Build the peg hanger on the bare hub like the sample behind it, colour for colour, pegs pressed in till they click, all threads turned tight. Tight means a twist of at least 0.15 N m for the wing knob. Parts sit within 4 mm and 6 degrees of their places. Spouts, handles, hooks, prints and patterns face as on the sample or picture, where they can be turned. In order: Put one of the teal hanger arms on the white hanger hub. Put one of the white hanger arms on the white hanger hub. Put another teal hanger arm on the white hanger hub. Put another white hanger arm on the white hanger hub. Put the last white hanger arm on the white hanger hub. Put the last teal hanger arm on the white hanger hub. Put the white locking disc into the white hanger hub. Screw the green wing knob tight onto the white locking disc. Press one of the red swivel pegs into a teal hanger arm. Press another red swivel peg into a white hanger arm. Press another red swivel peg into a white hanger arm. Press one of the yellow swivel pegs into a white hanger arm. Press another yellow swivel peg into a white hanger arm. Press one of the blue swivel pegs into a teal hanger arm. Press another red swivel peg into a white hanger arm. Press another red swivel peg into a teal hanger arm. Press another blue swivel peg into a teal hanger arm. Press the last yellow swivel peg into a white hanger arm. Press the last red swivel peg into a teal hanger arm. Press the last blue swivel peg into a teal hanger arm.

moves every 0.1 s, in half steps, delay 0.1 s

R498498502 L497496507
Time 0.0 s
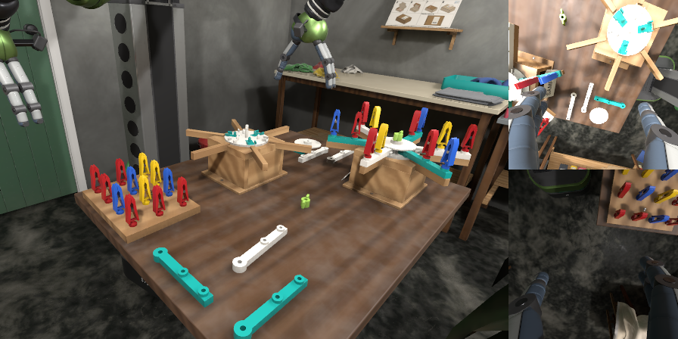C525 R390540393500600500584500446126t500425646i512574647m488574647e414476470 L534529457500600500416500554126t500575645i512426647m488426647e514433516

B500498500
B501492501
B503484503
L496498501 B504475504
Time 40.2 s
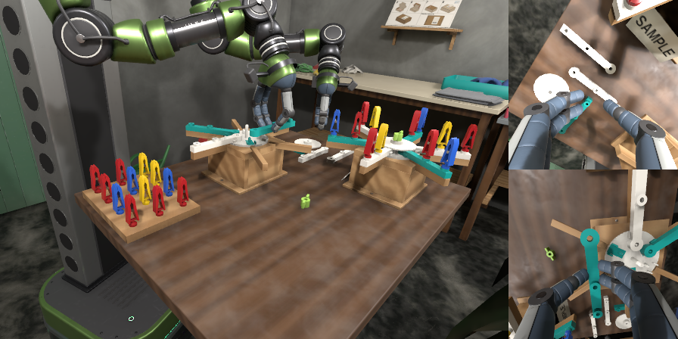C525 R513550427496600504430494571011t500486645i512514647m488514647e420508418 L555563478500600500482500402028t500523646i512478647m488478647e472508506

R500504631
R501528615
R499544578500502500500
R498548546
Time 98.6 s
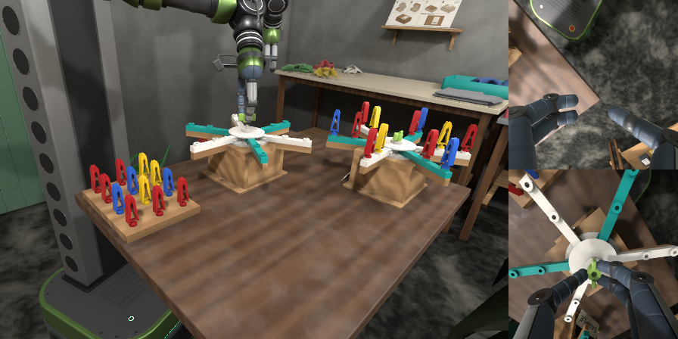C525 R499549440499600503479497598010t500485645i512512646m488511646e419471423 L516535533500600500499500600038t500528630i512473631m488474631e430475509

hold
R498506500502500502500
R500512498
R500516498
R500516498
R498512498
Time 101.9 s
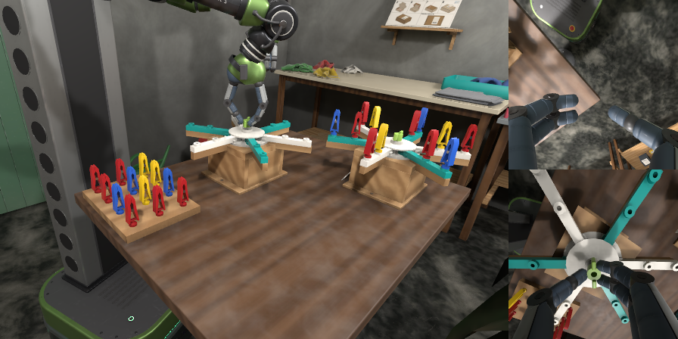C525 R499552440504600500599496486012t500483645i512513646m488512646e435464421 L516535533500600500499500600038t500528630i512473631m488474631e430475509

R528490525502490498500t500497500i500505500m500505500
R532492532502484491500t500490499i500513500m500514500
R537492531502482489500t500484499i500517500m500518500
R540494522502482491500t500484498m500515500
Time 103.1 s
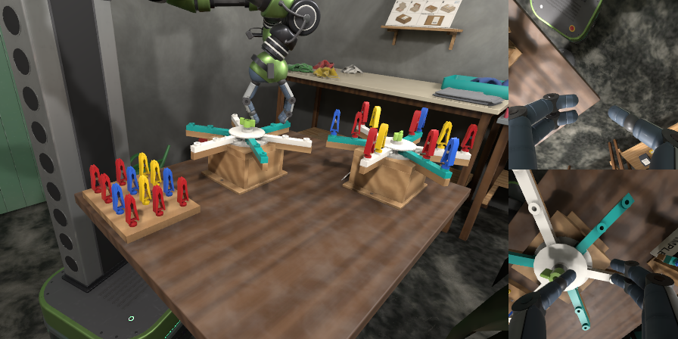C525 R513551441508600502599492509048t500467646i512532646m488533646e452452425 L516535533500600500499500600038t500528630i512473631m488474631e430475509

R464500475498480498500
R456500487498480500500t500498500
R452500498498480500500
R456500512498482500500t500496500
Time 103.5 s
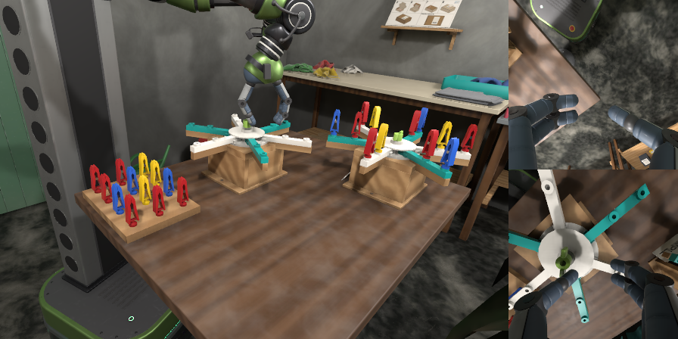C525 R509551436509600502598491519046t500470645i512532646m488533646e444458423 L516535533500600500499500600038t500528630i512473631m488474631e429475509

R458500524498482498500
R467500534498482498500t500496500
R477500542500482498500
R490498545500482500500t500497500
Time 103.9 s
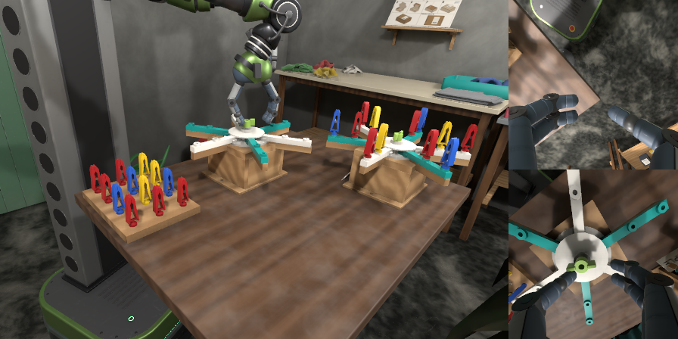C525 R503551439508600502595491529049t500467645i512532646m488533646e437463423 L516535533500600500499500600038t500528630i512473631m488474631e430475509

R502498547500482500500
R515498542498482500500
R524500536498482500500
R532498524498482498500t500501500
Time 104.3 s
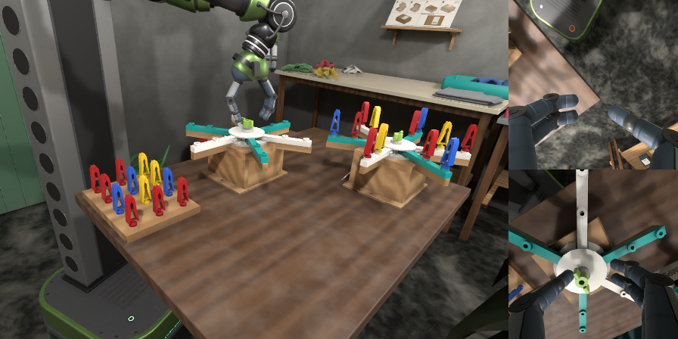C525 R503551446508600502592492538053t500463645i512532646m488533646e438462427 L516535533500600500499500600038t500528630i512473631m488474631e430475509

R536498513500482498500t500502500
R536498498500482498500t500503500
R534498486500482498500t500504500
R527498474498482498500t500504500
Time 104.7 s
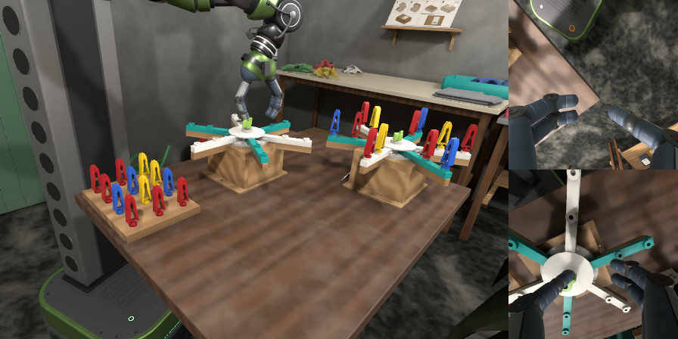C525 R508551449508600502588492547053t500463645i512532646m488533646e445456431 L516535533500600500499500600038t500528630i512473631m488474631e430475509

R515500466498482500500t500503500
R502498461498482500500t500503500
R489500459498482500500
R474500465498482498500t500500501
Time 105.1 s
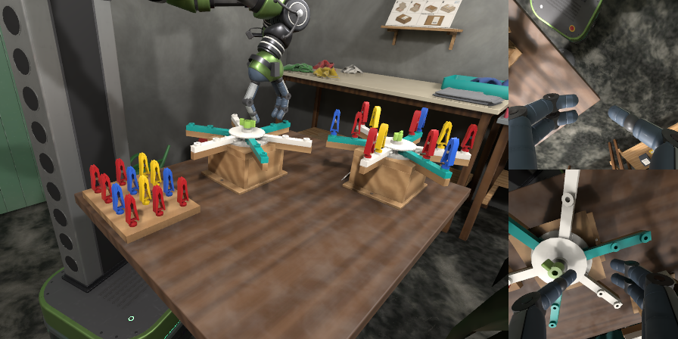C525 R512551445508600502583492555048t500468645i512532646m488533646e449453430 L516535533500600500499500600038t500528630i512473631m488474631e430475509

R463500473498482498500t500498500
R455500483500482498500
R452500494500482498500t500496500
R453500508498482500500
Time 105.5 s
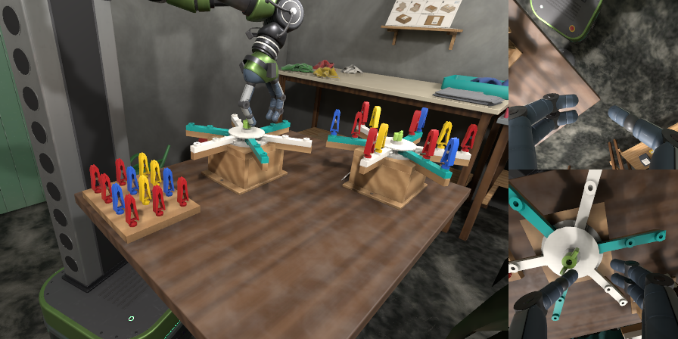C525 R508551440509600502577492563047t500469645i512532646m488533646e441460427 L516535533500600500499500600038t500528630i512473631m488474631e429475509

R455500520498480500500t500496501
R462500531498480500500
R471500537498482498500t500497500
R480500531
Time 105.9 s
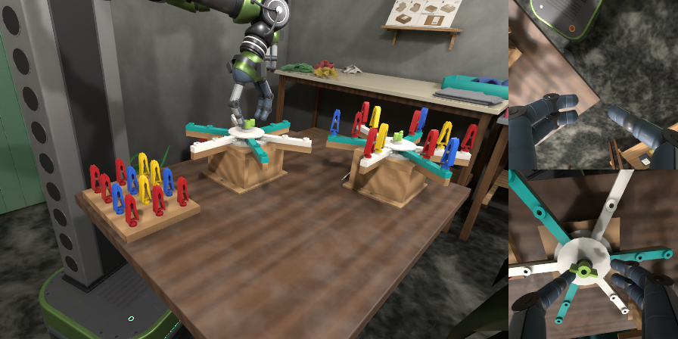C525 R501551442508600502570493571050t500465646i512532646m488533646e432465427 L516535533500600500499500600038t500528630i512473631m488474631e430475509

R490498519
hold
Rt500502500
hold
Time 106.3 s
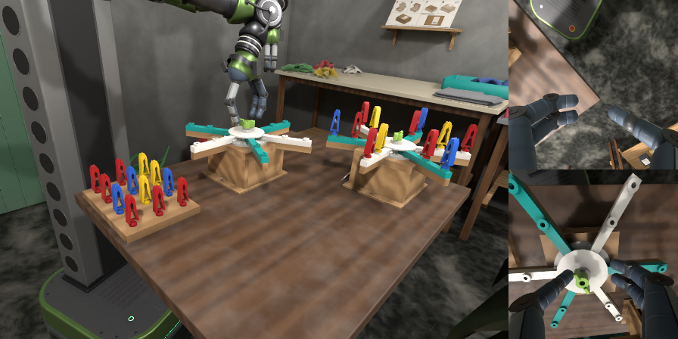C525 R499551446509600501566493574053t500463646i512532646m488533646e430465428 L516535533500600500499500600038t500528630i512473631m488474631e430475509

Rt500503500
hold
R499498506500496500500t500503499
R502498520500492500500
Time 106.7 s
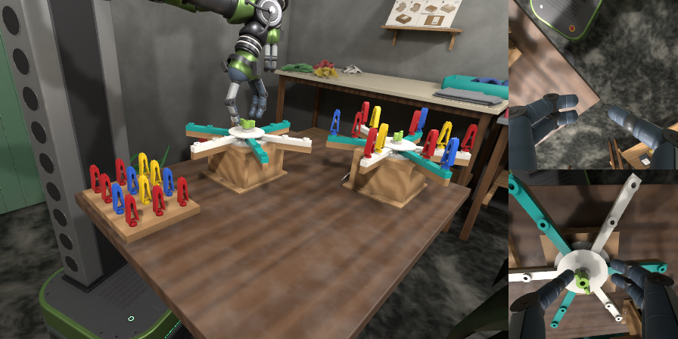C525 R499551446509600502566493574052t500464646i512532646m488533646e430465428 L516535533500600500499500600038t500528630i512473631m488474631e430475509

R509498531500486500500t500503499
R518498535500484500500
R525498529500482500500
R531500520498482500500
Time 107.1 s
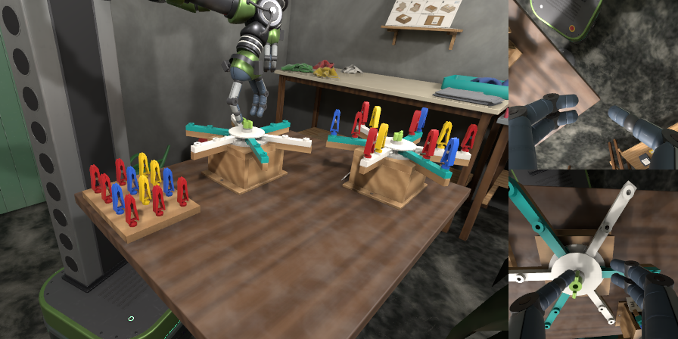C525 R500551450508600502562493578050t500466645i512532646m488533646e432464430 L516535533500600500499500600038t500528630i512473631m488474631e430475509

R534498507498482498500t500502500
R534498495498482498500
R529500481498482500500
R522500471498482500500
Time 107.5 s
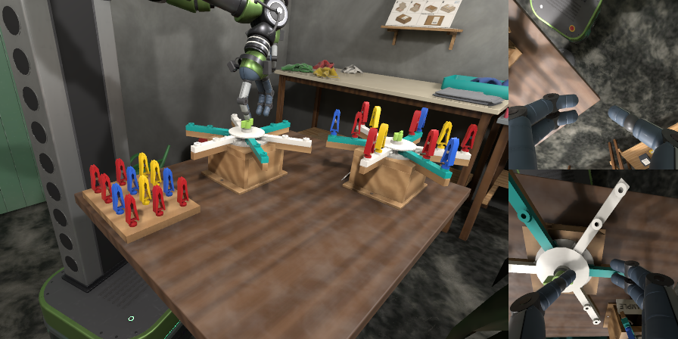C525 R505552452508600502554494584049t500466645i512532646m488533646e438460433 L516535533500600500499500600038t500528630i512473631m488474631e430475509

R510500463498482500500
R499500459498482500500t500500501
R485500458498482500500t500498501
R471500463498482502500
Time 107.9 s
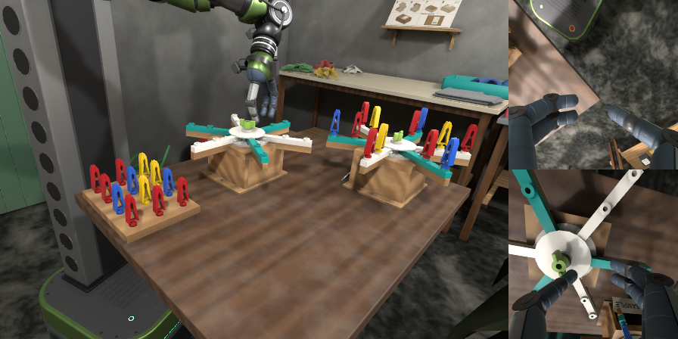C525 R509552447508600502546495589047t500469645i512532646m488533646e439459432 L516535533500600500499500600038t500528630i512473631m488474631e430475509

R461500472498482502500t500497500
R453500484498482502500t500496500
R450500495498482500500
R451500509498482500500t500497500
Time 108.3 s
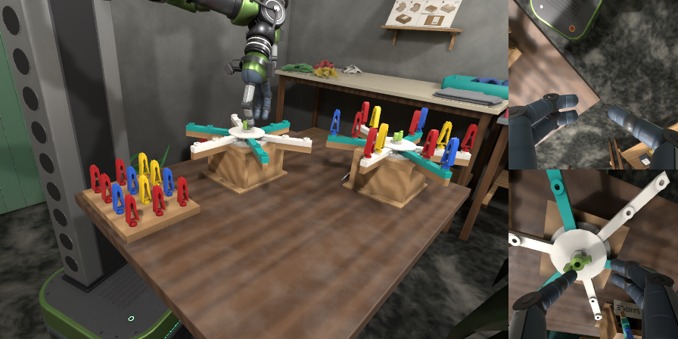C525 R504552443506600501537496593048t500468645i512532646m488533646e432465428 L516535533500600500499500600038t500528630i512473631m488474631e430475509

R455500520498482500500
R464500531498482502500t500498500
R474500539498482502500
R487500542498482502500
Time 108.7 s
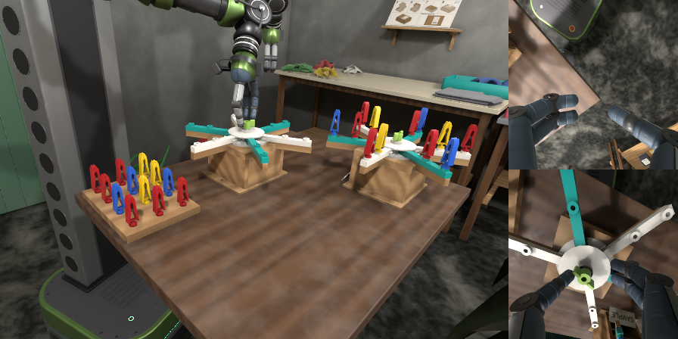C525 R497552445506600501528498596052t500464645i512532646m488533646e425468427 L516535533500600500499500600038t500528630i512473631m488474631e430475509

R499500541500482502500t500501500
R513500538500482500500t500502500
R521500530500482500500t500503500
R529498522498482500500t500504500
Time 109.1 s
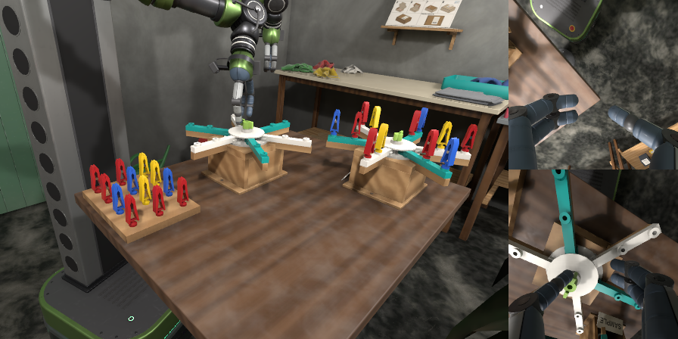C525 R496552451504600501519498598053t500463646i512532646m488533646e425467430 L516535533500600500499500600038t500528630i512473631m488474631e430475509

R535498509498482502500t500504500
R538498496500480502500t500504500
R533500481500480502500
R522500469500480500500
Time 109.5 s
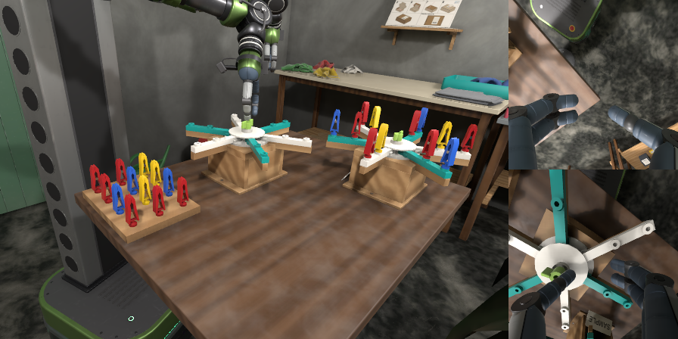C525 R501552454503600501509499600049t500467646i512532646m488533646e430464433 L516535533500600500499500600038t500528630i512473631m488474631e430475509

R512500461498482500500
R499500457498482500500t500498500
R486500456498482502500
R473500461498482502500t500496500
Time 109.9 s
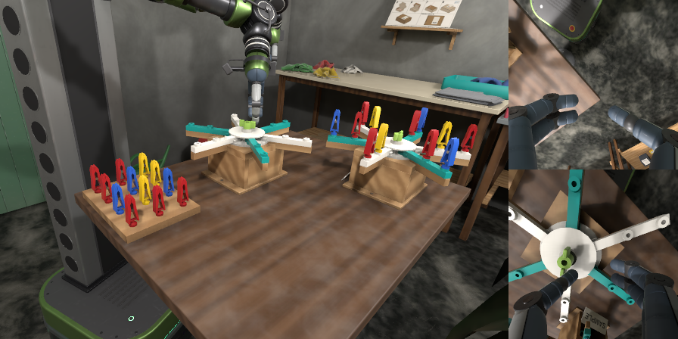C525 R505552449502600500499500600046t500469645i512532646m488533646e430465431 L516535533500600500499500600038t500528630i512473631m488474631e430475509

R464500467500482502500
R454500477500482500500t500496500
R451500490500482500500
R449500503498482502500
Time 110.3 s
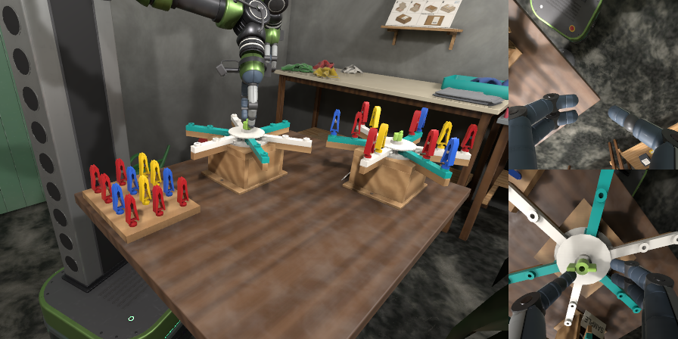C525 R500552443501600500489500599049t500466645i512532646m488533646e423469427 L516535533500600500499500600038t500528630i512473631m488474631e430475509

R457500510498484502500
R469500509
R488498501
R503498487
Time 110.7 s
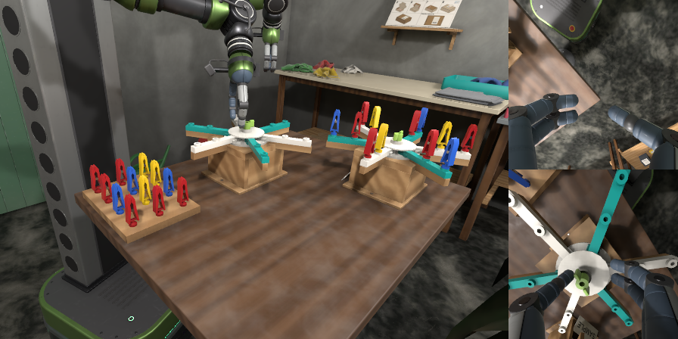C525 R494553444500600500480500598052t500464645i512532646m488533646e416471425 L516535533500600500499500600038t500528630i512473631m488474631e430475509

R519500475502500500500t500502500
R532502470506500501500
R535504474508500500500
R527502482t500501500
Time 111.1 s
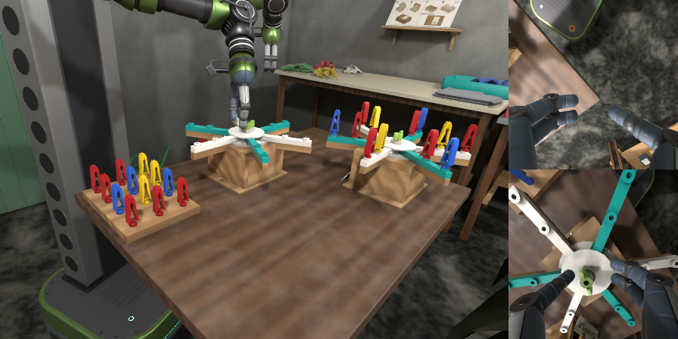C525 R496553442500600501479499598051t500465645i512532646m488533646e417471424 L516535533500600500499500600038t500528630i512473631m488474631e430475509

hold
hold
hold
hold
